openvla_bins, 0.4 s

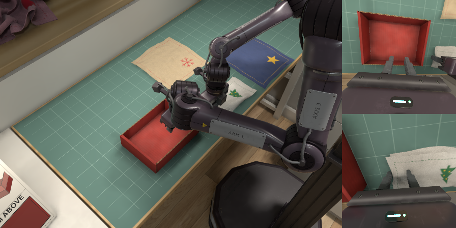R 152 -15 1239, -1 60 80, 69 -58 44, 42. L 10 35 1062, -13 43 89, 68 -62 40, 30. Base. Camera 979, 3 -61 -79

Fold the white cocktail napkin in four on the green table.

130 126 129 131 130 127 70 128 128 128 128 128 128 70 128 128 128
